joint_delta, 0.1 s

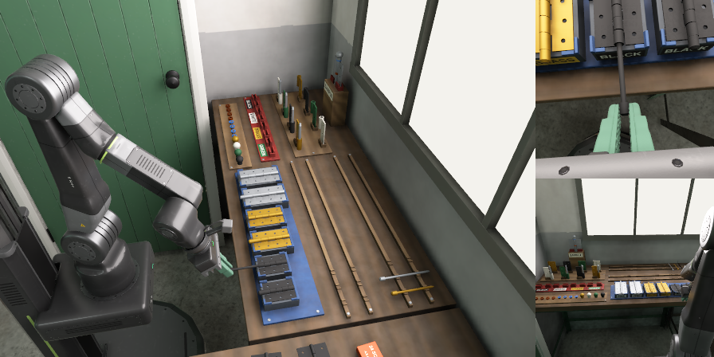R joints 19 11 117 19 28 -34, 399 -148 37, 45 0 -89, 0 -100 0, 9. Torso joints 359. Base. Camera 398 -806 881, 13 76 -64, 98 -18 -2

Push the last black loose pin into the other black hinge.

R491514484490500517491 B500500500
